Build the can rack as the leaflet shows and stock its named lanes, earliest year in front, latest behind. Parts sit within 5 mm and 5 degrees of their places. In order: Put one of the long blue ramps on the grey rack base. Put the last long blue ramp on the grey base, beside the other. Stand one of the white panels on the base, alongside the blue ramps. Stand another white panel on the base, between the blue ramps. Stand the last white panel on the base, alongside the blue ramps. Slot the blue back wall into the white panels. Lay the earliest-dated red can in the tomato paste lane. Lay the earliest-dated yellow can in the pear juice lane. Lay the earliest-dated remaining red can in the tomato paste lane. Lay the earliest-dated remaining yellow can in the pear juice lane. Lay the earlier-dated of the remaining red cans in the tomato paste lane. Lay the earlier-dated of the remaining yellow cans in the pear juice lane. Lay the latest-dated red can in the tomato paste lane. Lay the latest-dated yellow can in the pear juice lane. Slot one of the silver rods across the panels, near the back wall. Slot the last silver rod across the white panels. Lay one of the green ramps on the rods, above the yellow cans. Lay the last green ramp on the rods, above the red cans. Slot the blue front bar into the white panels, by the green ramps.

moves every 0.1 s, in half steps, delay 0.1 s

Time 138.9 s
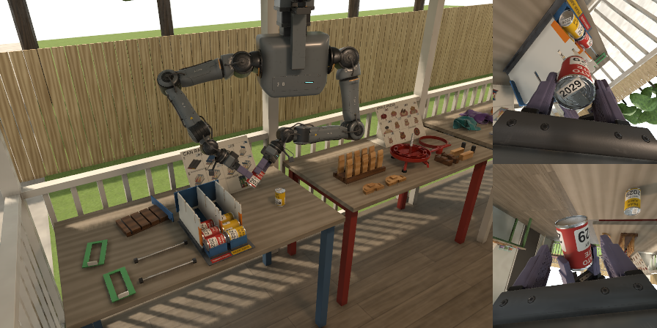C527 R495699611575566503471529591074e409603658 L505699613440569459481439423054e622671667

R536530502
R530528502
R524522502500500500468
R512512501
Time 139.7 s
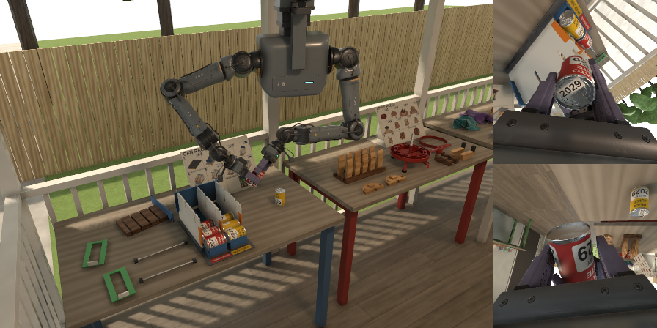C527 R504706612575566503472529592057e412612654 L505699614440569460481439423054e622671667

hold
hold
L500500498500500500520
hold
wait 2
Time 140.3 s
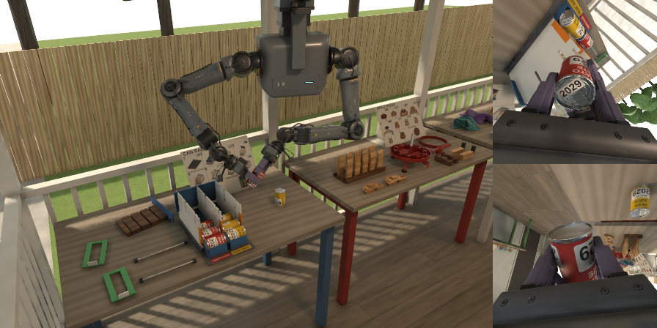C527 R504706611575566503472528592053e412612654 L505699614440569460481439423054e622671668

hold
L500500502
L502498502
L511490507
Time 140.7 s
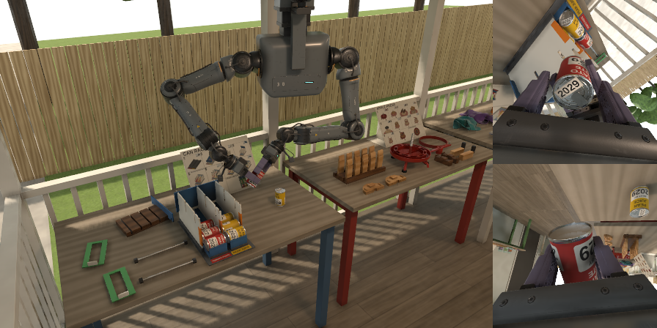C527 R504706612575566503472528592053e412612654 L505699613440569460481439423074e622671667

R498500498 L519482515
R490506497500500502500 L528490526504500494500
R476512494500500504500 L531508538507500487500
R457514493499498512500 L532538552513500481500
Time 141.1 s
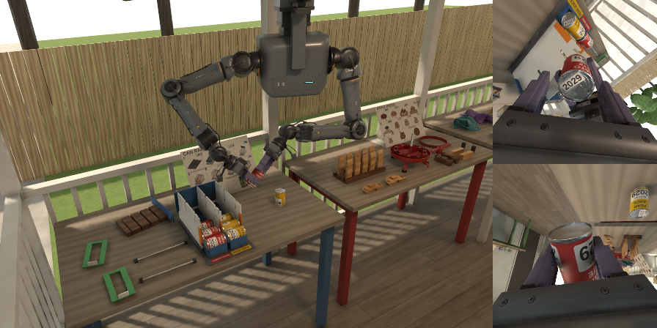C527 R503707611575566503471528592053e412612654 L509697617441571460480440423074e625671670

R439512494497498520500 L535566566518500475500
R419512494498496528500 L539582575520500471500
R399514495496496534500 L544590585524500466500
R387516492497496538500 L546590587526500464500
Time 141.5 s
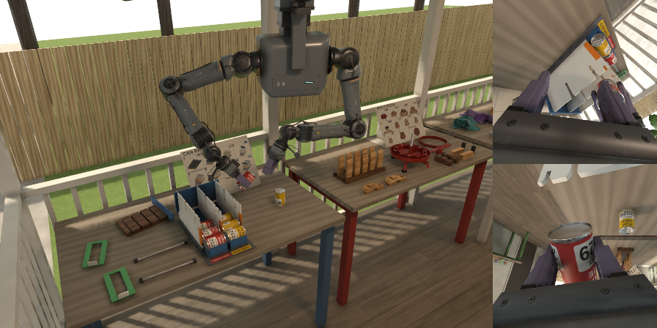C527 R490710610564577503466525591053e411608655 L517710631455584470470454416074e627672676

R377518494497496542500 L544590589526500464500
R377516492497496544500 L546588585524500464500
R377516490495496544500 L544584583522500466500
R379514490495494542500 L537572572520500471500
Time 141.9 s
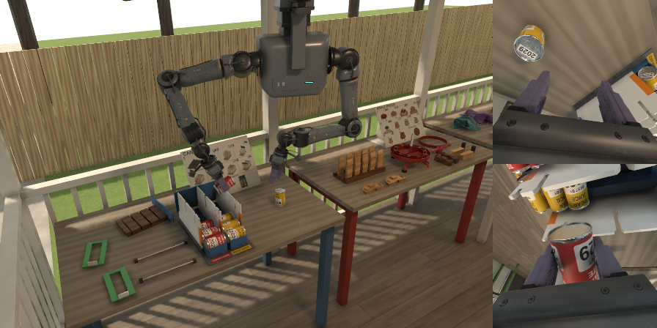C527 R464714609537593502457515589053e409602657 L527730650480597487462480410074e624674686

R387512492497496538500 L530558558516500477500
R405510492498498532500 L521544537511500485500
R425508495498498526500 L513534519507500491500
R452512495497498518500 L505518508504500496500
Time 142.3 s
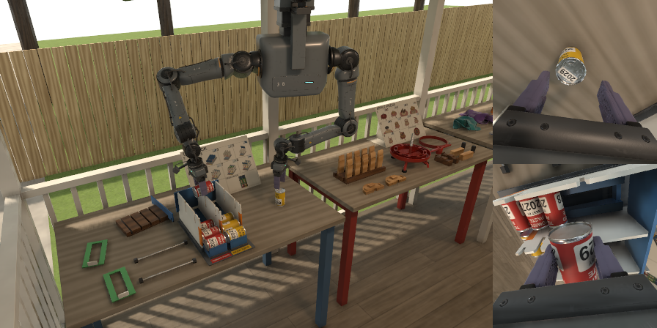C527 R439717607510600501451504587053e408600658 L534743663498600499459498409074e620674691

R472516498499498510500
hold
R498502500500500502500
hold
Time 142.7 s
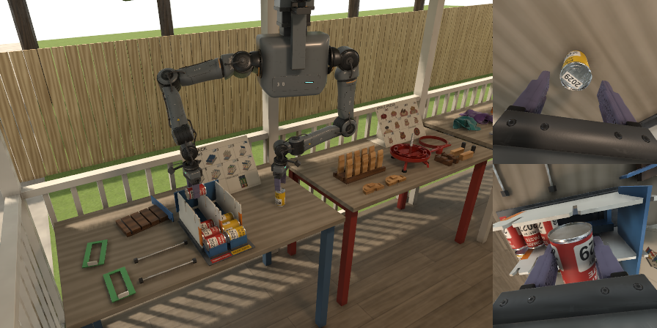C527 R432720606501600500450501586053e409601658 L535746664500600501459501409074e619674691

hold
R502514496 L500510500
R502532496 L500522498
R502554498e511532481 L500528498
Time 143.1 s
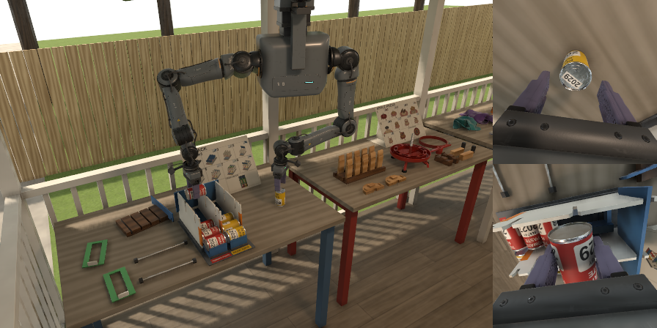C527 R432721606500600500450500587053e409602657 L535746664499600501459500409074e619674691

R500572500e514540477 L498528500
R500582498 L500528500
R500586502 L500528500
R500582502 L500524500
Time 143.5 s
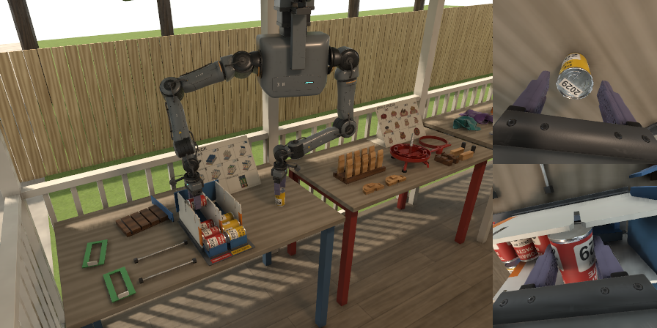C527 R432736606500600500450500587053e412612653 L535753664500600501459501409074e618674689

R498570500 L500520500
R498550500 L500512500
R500532500
R500520500
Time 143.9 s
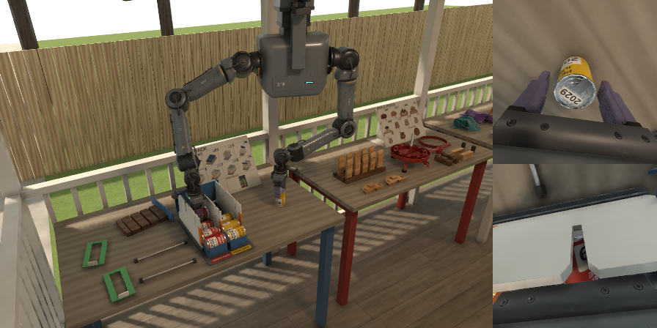C527 R432752606500600500450500586053e417623649 L535757664500600501459501409074e617674687

R500514500500500500510 L500500498498500500468
R500506500500500500509
hold
hold
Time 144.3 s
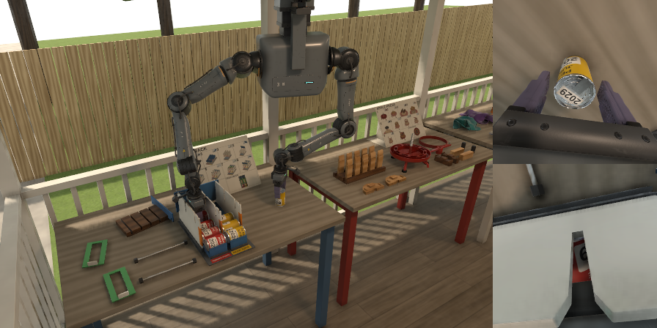C527 R432755606500600500450500587057e419625649 L535757664499600500460500409074e618674687

R498500502 L500500502
hold
hold
hold
